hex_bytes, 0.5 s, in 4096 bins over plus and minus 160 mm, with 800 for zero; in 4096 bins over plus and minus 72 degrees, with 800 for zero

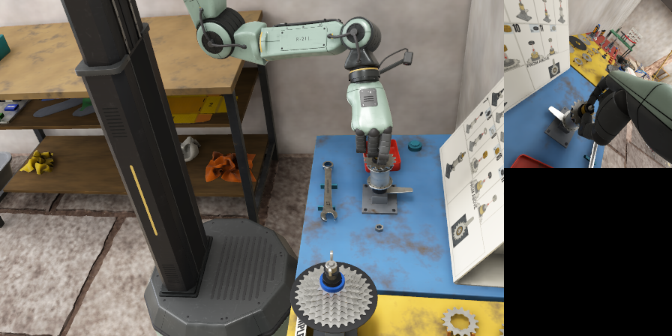R 176 729 902, 1 100 -4, -7 -4 -100, 10, tips 22 36 128, 24 76 130, 8 54 76, -13 51 67. Base. Camera 1679, -9 62 78, 99 14 0

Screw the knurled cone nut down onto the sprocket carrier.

8007DF7F67FD7CAC83FFF800800800800800800800800800800800800800800800
